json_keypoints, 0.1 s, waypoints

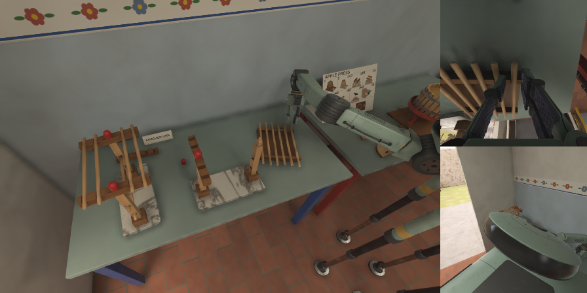R 765 -40 804, -30 30 -90, -71 -71 0, 27. Base. Camera 396 844 1590, 48 -43 -76, -66 -75 0
{"arm": {"points": [800.9, -76.7, 912.6, 781.3, -24.0, 804.1, 748.3, -56.9, 804.0]}, "base": [0.0, 0.0, 0.000]}

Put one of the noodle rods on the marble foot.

{"arm": {"points": [799.9, -75.2, 881.2, 780.5, -24.0, 771.9, 747.8, -57.2, 772.1]}, "base": [0.0, -0.1, 0.000]}
